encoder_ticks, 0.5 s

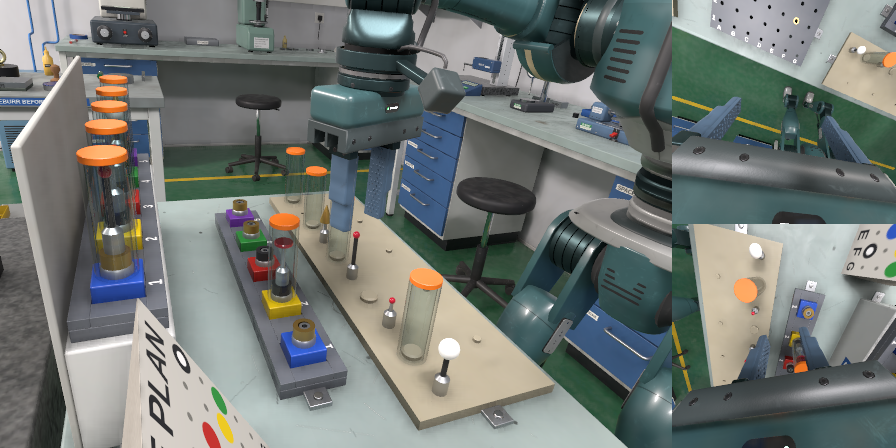R joints 99 13 -102 69 -78 85 129, 542 -46 1029, 0 0 -100, 96 27 0, 41. L joints -25 131 40 117 126 -81 47, 370 250 1159, 0 0 -100, 0 -100 0, 110. Torso joints 441. Base. Camera 794 304 1213, -49 -76 -42, -86 51 8
3179,2193,892,2831,1162,3011,3513,41,1763,3535,2507,3374,3483,1125,2577,110,441,0,0,2048

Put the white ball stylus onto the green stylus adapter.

3144,2079,900,2839,1138,2984,3402,41,1763,3536,2507,3374,3484,1125,2577,110,441,0,0,2048
